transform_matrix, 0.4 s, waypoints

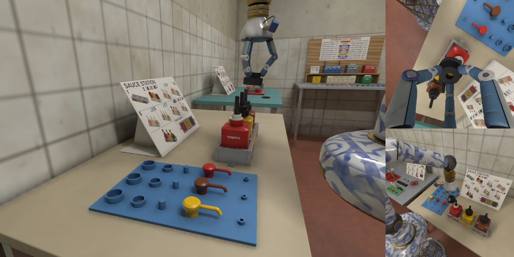R 400 -164 294, 0 0 -100, 100 4 0, 34, tips 0 -25 146, 22 13 146, -21 12 146. Base. Camera 346 524 314, 34 -90 -29, -94 -35 -2
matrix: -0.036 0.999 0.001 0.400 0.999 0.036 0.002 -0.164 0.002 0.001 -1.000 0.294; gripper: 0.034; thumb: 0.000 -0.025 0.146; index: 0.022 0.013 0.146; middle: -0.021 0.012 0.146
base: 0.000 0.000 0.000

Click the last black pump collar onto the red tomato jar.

matrix: -0.036 0.999 0.000 0.463 0.999 0.036 -0.007 -0.196 -0.007 0.000 -1.000 0.282; gripper: 0.019; thumb: 0.000 0.002 0.132; index: -0.010 -0.007 0.124; middle: 0.010 -0.006 0.125
